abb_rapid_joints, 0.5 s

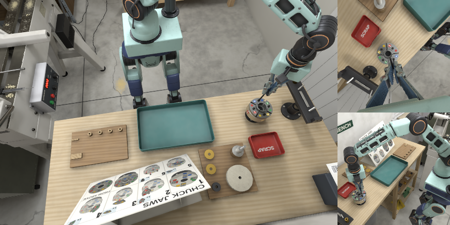R joints -45 43 7 73 -5 65 87, 426 448 172, 0 -1 -100, -58 -82 1, 4. Torso joints 414. Base. Camera 740 10 809, -41 5 -91, 16 99 -2
MoveAbsJ [-44.8,42.6,6.6,73.0,-5.4,64.9,87.3], vmax, fine, tool0;
g_MoveTo 3.6;
Set_torso [414.3];
Set_base [0.0,0.0,0.0];

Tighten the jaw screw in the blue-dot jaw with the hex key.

MoveAbsJ [-38.4,43.1,17.6,72.2,-13.4,67.1,49.4], vmax, fine, tool0;
g_MoveTo 0.0;
